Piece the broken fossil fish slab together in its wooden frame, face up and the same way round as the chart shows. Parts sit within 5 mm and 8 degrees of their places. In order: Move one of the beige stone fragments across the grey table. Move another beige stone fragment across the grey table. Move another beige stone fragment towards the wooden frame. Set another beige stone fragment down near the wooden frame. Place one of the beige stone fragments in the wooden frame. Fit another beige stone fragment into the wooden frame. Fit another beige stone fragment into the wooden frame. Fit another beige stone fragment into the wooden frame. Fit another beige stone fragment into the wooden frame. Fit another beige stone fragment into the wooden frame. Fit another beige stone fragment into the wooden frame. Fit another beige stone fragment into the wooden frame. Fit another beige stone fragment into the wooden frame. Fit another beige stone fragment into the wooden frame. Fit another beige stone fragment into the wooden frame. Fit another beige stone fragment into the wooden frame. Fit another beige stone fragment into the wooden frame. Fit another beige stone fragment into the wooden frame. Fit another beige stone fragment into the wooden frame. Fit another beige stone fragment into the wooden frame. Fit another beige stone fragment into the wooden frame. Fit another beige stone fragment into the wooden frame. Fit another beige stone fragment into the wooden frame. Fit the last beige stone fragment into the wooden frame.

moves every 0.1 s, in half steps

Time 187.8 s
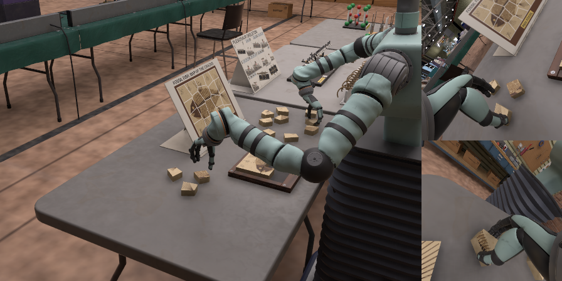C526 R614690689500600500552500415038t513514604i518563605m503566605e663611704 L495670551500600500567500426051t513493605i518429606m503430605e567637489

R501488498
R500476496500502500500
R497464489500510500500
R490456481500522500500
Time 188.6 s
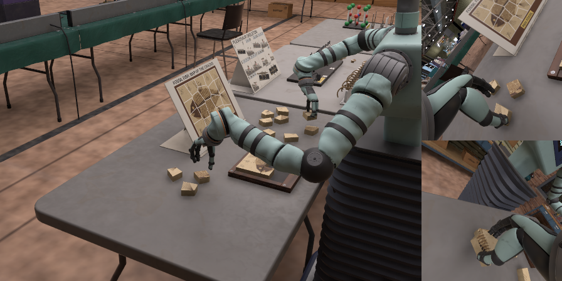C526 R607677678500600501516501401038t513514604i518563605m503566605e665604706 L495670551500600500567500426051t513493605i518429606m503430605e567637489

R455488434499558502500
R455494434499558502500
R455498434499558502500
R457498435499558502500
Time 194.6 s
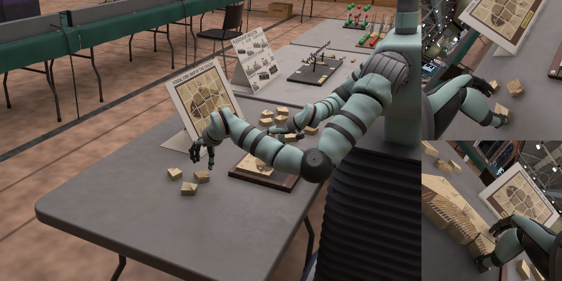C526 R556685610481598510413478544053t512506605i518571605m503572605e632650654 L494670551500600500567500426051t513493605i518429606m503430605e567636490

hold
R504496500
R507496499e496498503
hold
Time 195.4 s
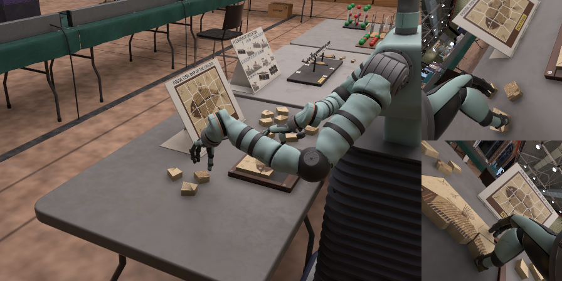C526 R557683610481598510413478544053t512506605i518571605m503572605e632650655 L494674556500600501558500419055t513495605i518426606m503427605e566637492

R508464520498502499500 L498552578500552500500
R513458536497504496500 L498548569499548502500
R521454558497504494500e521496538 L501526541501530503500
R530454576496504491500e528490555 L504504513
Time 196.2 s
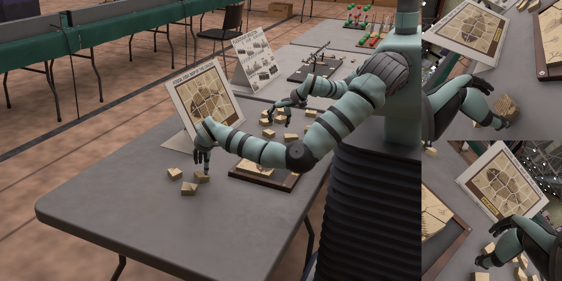C526 R566671637493600504413492549053t512506605i518571605m503572605e644647672 L494683567500600501533501405061t513498605i518423606m503424605e560638505

R532496591495504488500e546470560
R532496591496504491500e547468556
R533496589498504495500e551464554
R533494589499504497500
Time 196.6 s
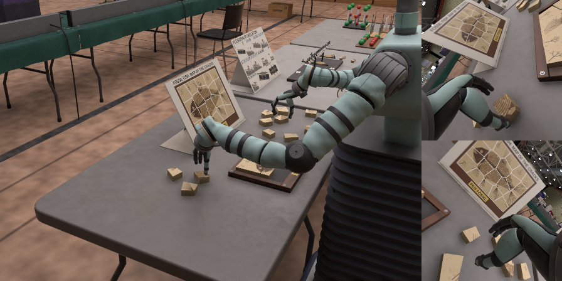C526 R574670659499600500414499551053t512506605i518571605m503572605e656640685 L494683567500600501533501406061t513498605i518423606m503424605e560639505

R533494585499504497500
R529496578501504498500
R522498557500504500500
R514496534
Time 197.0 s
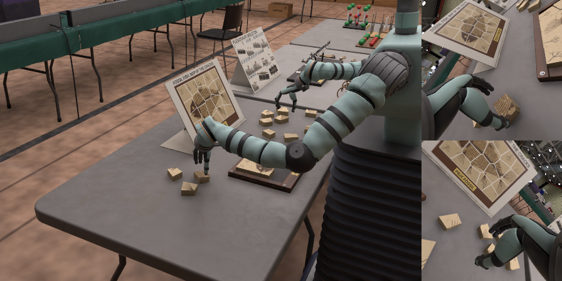C526 R580670674500600499416500554053t512506605i518571605m503572605e667632693 L494683568500600501533501406061t513498605i518423606m503424605e560638505

R508496515
hold
hold
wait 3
L499498497
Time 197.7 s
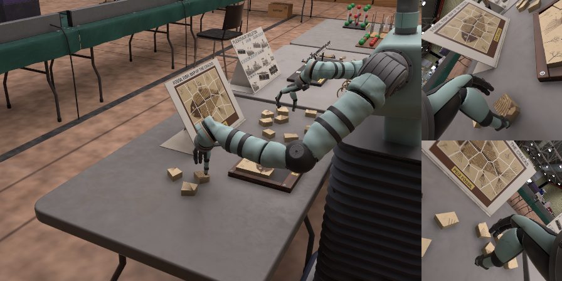C526 R580670675500600500416500554053t512506605i518571605m503572605e668631694 L494683568500600501533501406061t513498605i518423606m503424605e560638505

hold
hold
hold
L504510500
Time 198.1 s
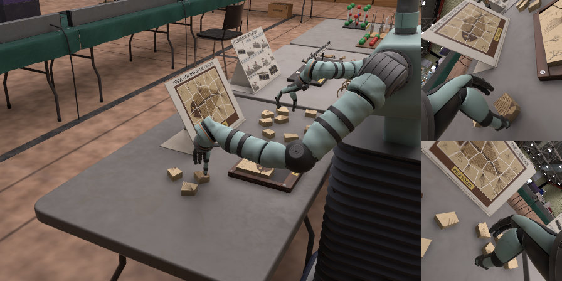C526 R580670675500600500416500554053t512506605i518571605m503572605e668631694 L493683567500600501533501406061t513498605i518423606m503424605e560638505

L504524500
L504528500498502499500
L504526497t500498500i500502500m500503500
L503514499t500492500i500507500m500509500
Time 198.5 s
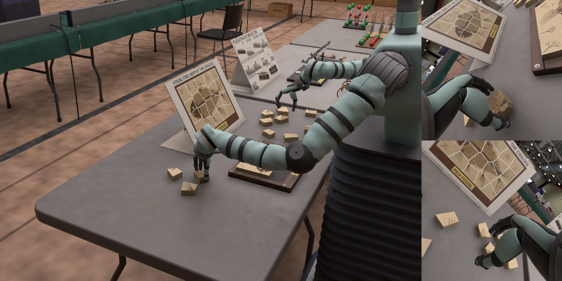C526 R580670675500600500416500554053t512506605i518571605m503572605e668631694 L494690567501600500532500405059t513497605i518424606m503425605e561640507

L503504499t500488500i500511500m500512500
Lt500489500i500511500m500511500
L501498498t500497500i500504500m500505500
Lt500501500m500501500
R500498500 Lt500494499i500504499m500502499
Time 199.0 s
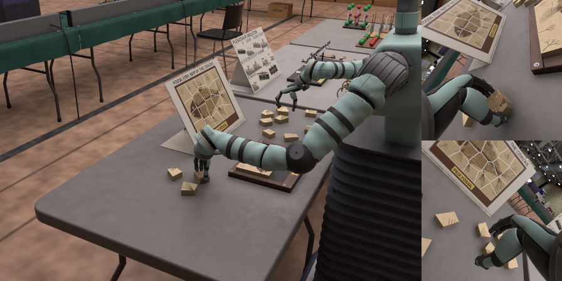C526 R580670675500600500416500554053t512506605i518571605m503572605e668631694 L494690567500600500532500405044t513490605i518433606m503433606e561640507

Lt500486498i500508499m500504499
Lt501481497i500511498m501506498
hold
R503496499 L502486501t501481497i499512498m500508499
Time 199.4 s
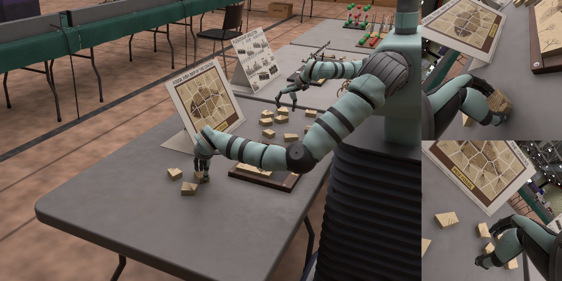C526 R580670675500600500416500554053t512506605i518571605m503572605e668631694 L494690567500600500532500405041t513488604i518435605m504434605e561640507

L504476500m500508499
L514464503500506500500
L529456506500514500500
L552452509500524500500
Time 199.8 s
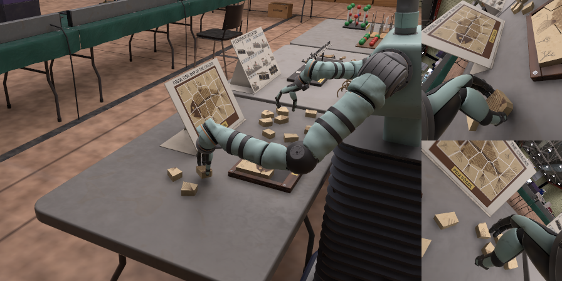C526 R580670675500600500416500554053t512506605i518571605m503572605e668631694 L497684568500600500527500404041t513489605i517435605m503434605e561639504

L573456515500530500500
L586468517500534500500
L592478518501536498500e518508482
L594488519501536498500
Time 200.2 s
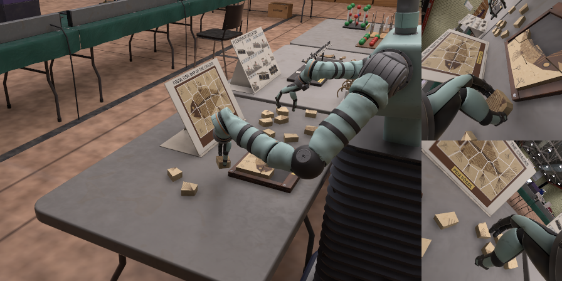C526 R580670675500600500416500554053t512506605i518571605m503572605e668631694 L512677571499600500507500400041t513489605i517435605m503434605e564639498

L594496519501536498500
L594498519501536498500
L594498519499536497500
L594500519499538497500
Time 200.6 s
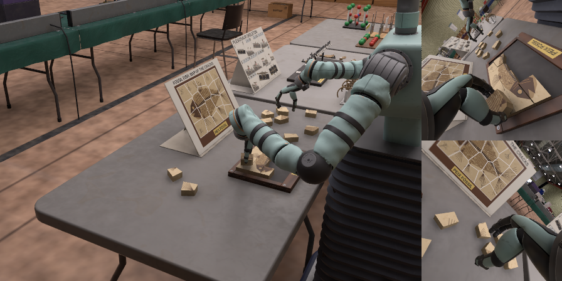C526 R580670675500600500416500554053t512506605i518571605m503572605e668631694 L534677576499600500477500403041t513489605i517435605m503434605e568641495

L592502518501538498500e512514506
L585504519502536496500
L573508515501534498500
L549508510501526498500
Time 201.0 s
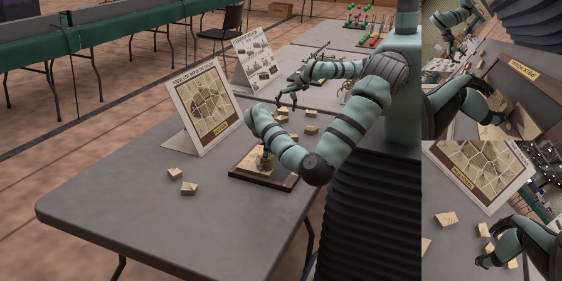C526 R580670675500600500416500554053t512506605i518571605m503572605e668631694 L550678579500600500454500411041t513489605i517435605m503434605e570644496

L527504505501518498500
hold
hold
L502496501500502500500
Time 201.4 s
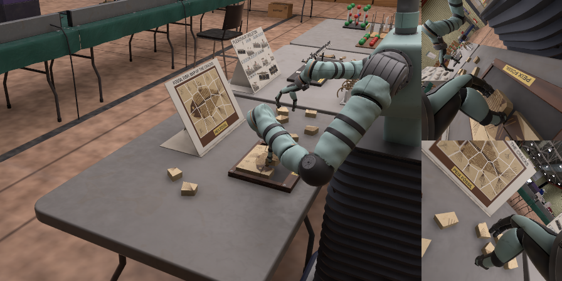C526 R580670675500600500416500554053t512506605i518571605m503572605e668631694 L556679581501600500445501417041t513489605i517435605m503434605e570644497

hold
hold
L505498498
L507498499501502503500
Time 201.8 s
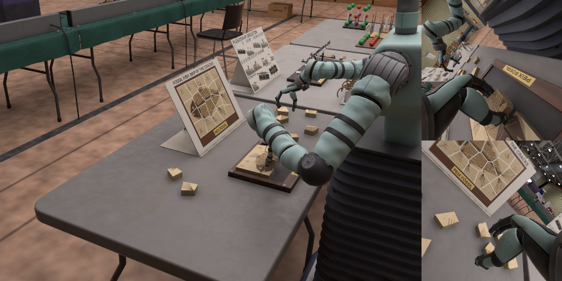C526 R580670675500600500416500554053t512506605i518571605m503572605e668631694 L556679581501600500444500417041t513489605i517435605m503434605e570644497

L504500500501504503500
L503504499
L503510499
L501514498
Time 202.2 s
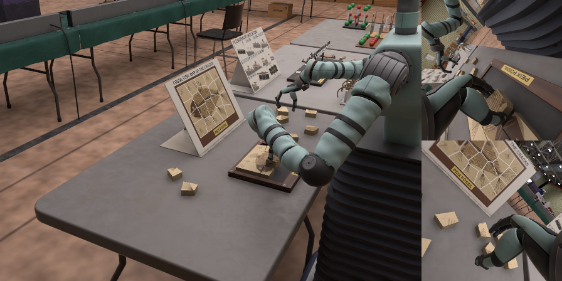C526 R580670675500600500416500554053t512506605i518571605m503572605e668631694 L556681581500600501442500418041t513489605i517435605m503434605e571645498

L498512499
L498506499
L496500498
L496500498499500502500
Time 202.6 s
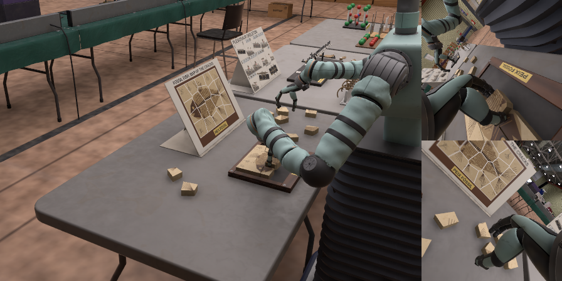C526 R580670675500600500416500554053t512506605i518571605m503572605e668631694 L556683581500600501442500418041t513489605i517435605m503434605e571645498

L501502503489500508500
L506504505481500515500
L505504507478500516500e485500524
L505504507479500514500
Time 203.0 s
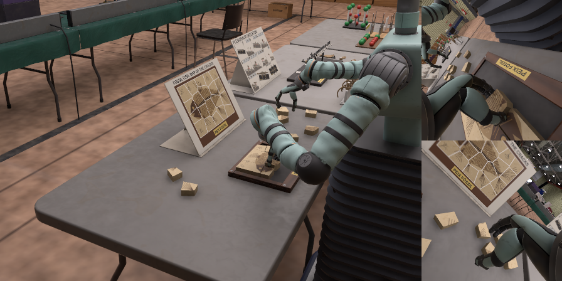C526 R580670675500600500416500554053t512506605i518571605m503572605e668631694 L556685581491599489443486419041t513489605i517435605m503434605e569645501

L504502505485500512500
L504500502492500507500t500486498i500508499m500506499
L504498500496500503500t500495500i500503500m500502500
Lt500501500i500499500m500499500
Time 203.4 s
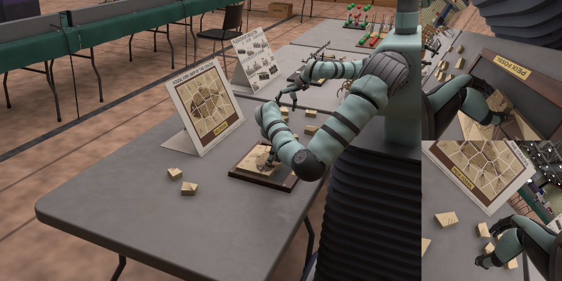C526 R580670675500600500416500554053t512506605i518571605m503572605e668631694 L556686582485597481444476421042t513489605i518435605m503434606e567644504

Lt500501500i500499500m500499500
Lt500502500i500498500m500498500
Lt500502500i500498500m500498500
Lt500505500i500494500m500494500
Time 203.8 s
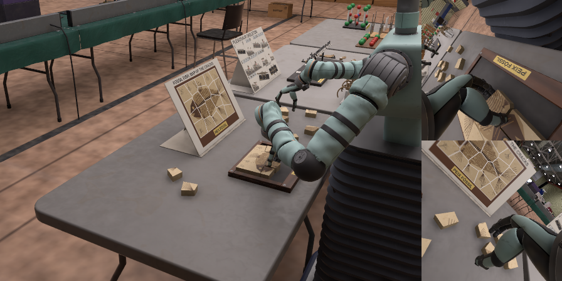C526 R580670675500600500416500554053t512506605i518571605m503572605e668631694 L556686582485597481444476421046t513491605i518433605m503432606e567644504

Lt500504500i500494500
hold
hold
L501498498
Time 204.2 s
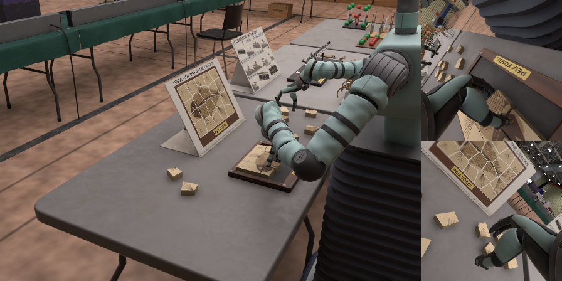C526 R580670675500600500416500554053t512506605i518571605m503572605e668631694 L556686582485597481444476421055t513495605i518427605m503427606e567644504

L498498495
L494496490
L495494488
L496496491
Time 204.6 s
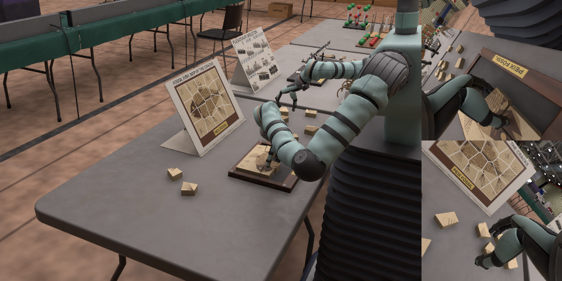C526 R580670675500600500416500554053t512506605i518571605m503572605e668631694 L555685580485597481444476421056t513495605i518427605m503426606e567644503

hold
hold
L504496502
L505496503
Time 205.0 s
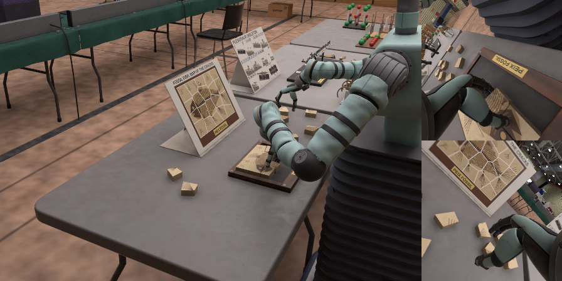C526 R580670675500600500416500554053t512506605i518571605m503572605e668631694 L555685580485597481444476421056t513495605i518427605m503426606e567644503

L504498502
hold
hold
R505500498500492500500t500498500i500503500m500503500 L501486498
R511504497500480500500t500494500i500507500m500506500 L499474497500496500500
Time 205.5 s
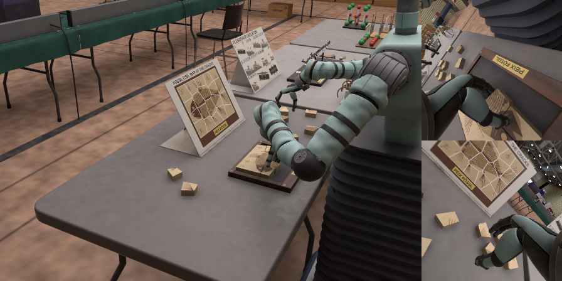C526 R580670675500600500414500552053t512506605i518572605m503572605e669631694 L555684581485597481444476421056t513495605i518427605m503426606e566643503

R520506492502464501500 L487464495504488500500
R530510491500450500500 L473456491508476502500
R532510490500446500500 L456454484511464501500
R535510489500444500500 L438456481516454499500e507490470
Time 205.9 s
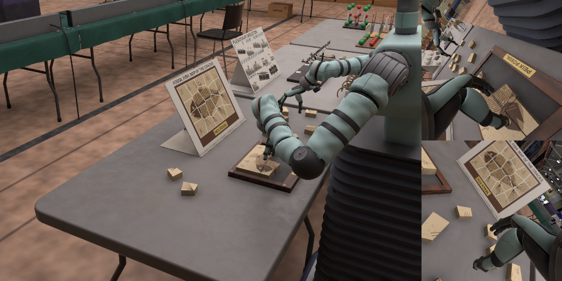C526 R585673674500600501402500521064t512501605i518578605m503578605e677624698 L549676579488598483459480411056t513495605i518427605m503426606e564640498

R533510488498444499500 L430466479517452498500e516498474
R535512489498444499500 L429478477517450498500e516502477
R535512489497444501500 L429488477515450497500e517506484
R534510491497444501500 L428494478515450497500
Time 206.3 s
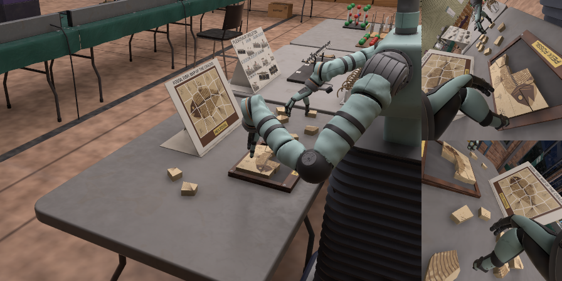C526 R593676671500600500402500478065t512501605i518578605m503578605e682614701 L533671575495600493495493400056t513495605i518427605m503426606e568640493

R534510491500444500500 L428496478513450496500
R535512489500446500500 L429498477509450496500
R535510489498446499500 L431498477505450498500
R533510488498444499500 L431496480504450500500
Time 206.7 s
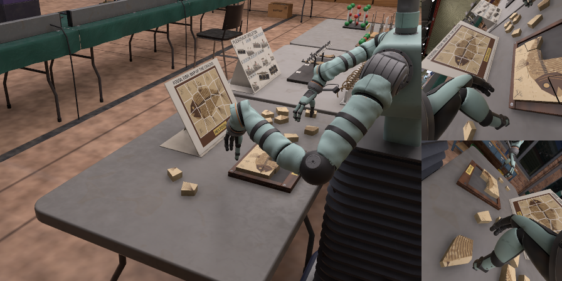C526 R599678669499600501417500444065t512501605i518578605m503578605e682606704 L519670571500600499528499404056t513495605i518427605m503426606e569640493

R531512489498444499500 L433496481502450501500e495508518
R530514491498446499500 L439496482499452502500e495510522
R522512493500458500500 L455496488499462502500
R512508495501472498500 L472498492499474502500
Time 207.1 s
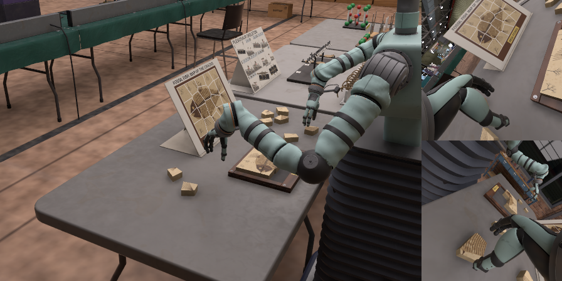C526 R606682667499600500446499416065t512501605i518578605m503578605e680608704 L505670567501600501560500420056t513495605i518427605m503426606e567641496

R506502497501486498500 L488498496
R504498497 L499498497499496502500
hold
hold
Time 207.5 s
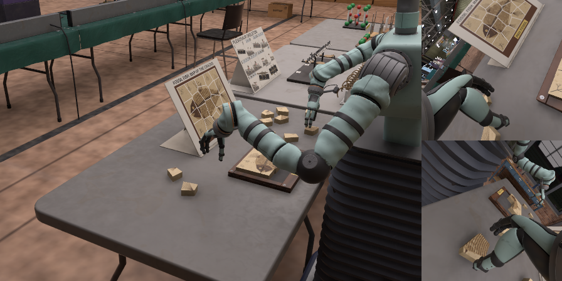C526 R607683667500600500454500411065t512501605i518578605m503578605e679608704 L503670566500600500567500426056t513495605i518427605m503426606e567642497

hold
hold
R501498498
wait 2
R501510498
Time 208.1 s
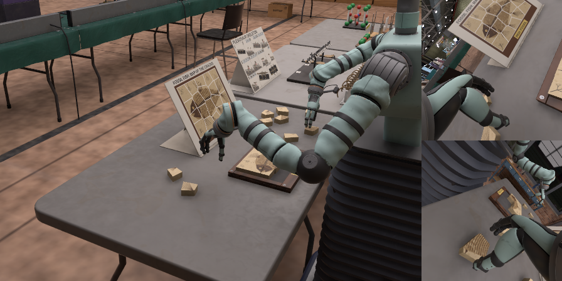C526 R607683667500600500453500412065t512501605i518578605m503578605e679608704 L503670566500600500567500426056t513495605i518427605m503426606e567642497

R503524499
R503528499
R503526499t500502500i500497500m500497500
R503516499500500500500t500508500i500491500m500492500
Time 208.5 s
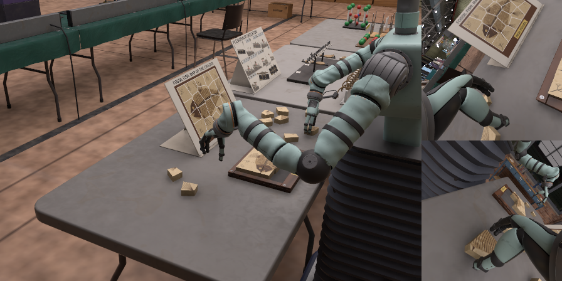C526 R607689667500600500453500412063t512501605i518577605m503576605e679613702 L503670566500600500567500426056t513495605i518427605m503426606e567642497

Rt500511500i500487500m500488500
R500500500t500511500m500489500
Rt500503500i500495500m500495500
Ri500498500m500501500
Rt501509499i499493499m500499499 L500496500
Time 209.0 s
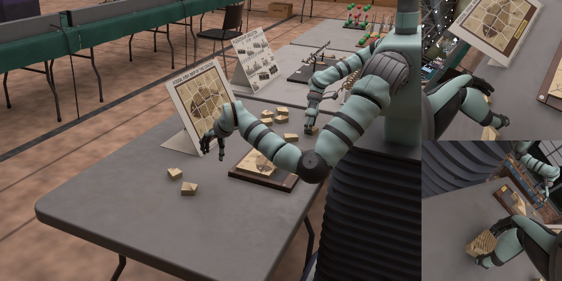C526 R607690667500600500453500412048t512507605i518568605m503567605e679613702 L503670566500600500567500426056t513495605i518427605m503426606e567642497

Rt501517498i499489499m500496499
R503498499t501518498i499488499m500495499
R503496499t501519497i500486498m500493499
R501488498
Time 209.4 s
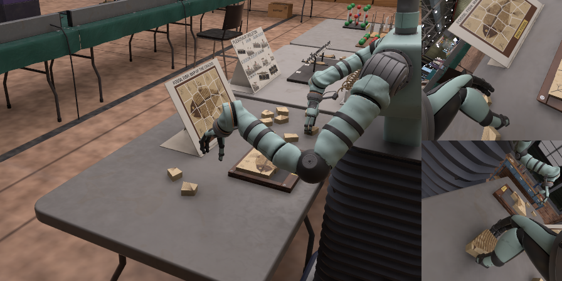C526 R607690667500600500453500412045t512509604i518568605m503566605e679613702 L502670566500600500567500426056t513495605i518427605m503426606e567642497

R500476496
R495464488500508500500
R486456475500518500500
R473454452500528500500
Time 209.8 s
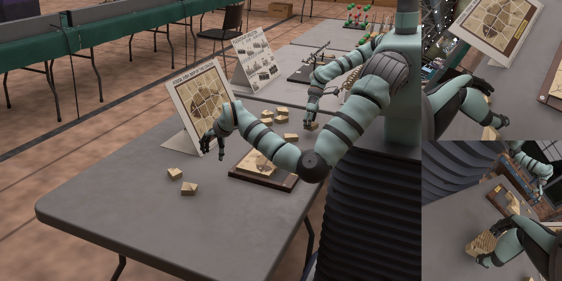C526 R604682663500600501445501416045t512509604i518567605m503566605e679609703 L502670566500600500567500426056t513495605i518427605m503426606e567642497

R461456432500538500500
R454468420500544500500
R452480414498544499500
R450488413499544502500e454584467
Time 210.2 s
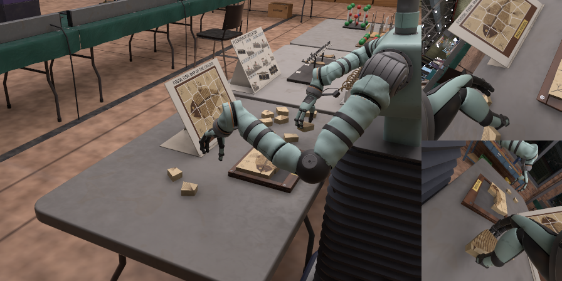C526 R595677648501600500424501435045t512509604i518567605m503566605e671615702 L502670566500600500567500426056t513495605i518427605m503426606e567642497

R449494415499546502500e451598452
R449496415500546500500e442600438
R449496415502546501500
R449496415501546503500
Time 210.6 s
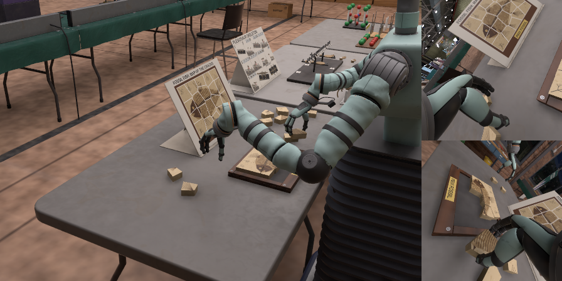C526 R582677627501600500405501469045t512509604i518567605m503566605e659636689 L502670566500600500567500426056t513495605i518427605m503426606e567642497

R450496413501546503500
R450496413500546500500
R452498414500544500500
R452500414502544501500
